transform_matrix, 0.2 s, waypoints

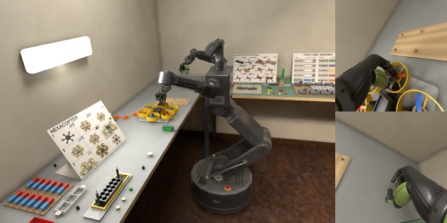R 399 -394 1009, 1 0 -100, 94 -34 1, 11, tips 17 29 106, 18 65 108, 6 44 74, -10 40 66, -21 39 59. L 465 38 881, 4 -4 -100, -76 65 -5, 5, tips 15 -36 124, 25 -57 126, 6 -56 125, -10 -42 57, -22 -42 51. Base. Camera -224 1731 1590, 33 -86 -39, -94 -33 -8
right matrix: 0.341 0.940 0.010 0.399 0.940 -0.341 0.004 -0.394 0.007 0.008 -1.000 1.009; gripper: 0.011; thumb: 0.017 0.029 0.106; index: 0.018 0.065 0.108; middle: 0.006 0.044 0.074; ring: -0.010 0.040 0.066; little: -0.021 0.039 0.059
left matrix: -0.654 -0.756 0.037 0.465 -0.756 0.653 -0.036 0.038 0.003 -0.051 -0.999 0.881; gripper: 0.005; thumb: 0.015 -0.036 0.124; index: 0.025 -0.057 0.126; middle: 0.006 -0.056 0.125; ring: -0.010 -0.042 0.057; little: -0.022 -0.042 0.051
base: 0.000 0.000 0.000

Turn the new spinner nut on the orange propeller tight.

right matrix: 0.349 0.937 0.003 0.399 0.937 -0.349 0.000 -0.394 0.001 0.003 -1.000 1.009; gripper: 0.010; index: 0.017 0.065 0.108; middle: 0.006 0.044 0.073
left matrix: -0.036 -0.998 0.050 0.465 -0.999 0.036 -0.002 0.038 0.000 -0.050 -0.999 0.882; gripper: 0.015; thumb: 0.015 -0.032 0.124; index: 0.023 -0.060 0.126; middle: 0.006 -0.061 0.125; ring: -0.010 -0.041 0.057; little: -0.021 -0.041 0.052
